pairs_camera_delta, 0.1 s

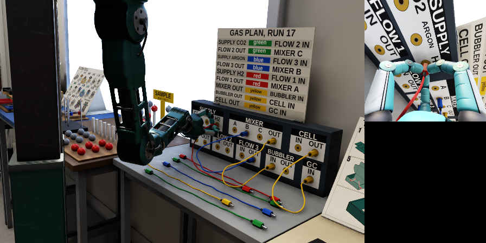R 126 16 1399, 77 -3 64, 54 -50 -67, 11, tips 0 -14 136, 11 6 136, -12 7 136. Base. Camera 456, 3 -97 -22

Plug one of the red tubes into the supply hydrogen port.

position x=+4 y=+0 z=+4 rotation rx=+0.2 ry=+0.0 rz=-0.1 grip=-11 thumb thumb_x=+0 thumb_y=+14 thumb_z=-10 index index_x=-19 index_y=-11 index_z=-17 middle middle_x=+20 middle_y=-11 middle_z=-17 | base forward=+0 left=+0 turn_left=+0.0
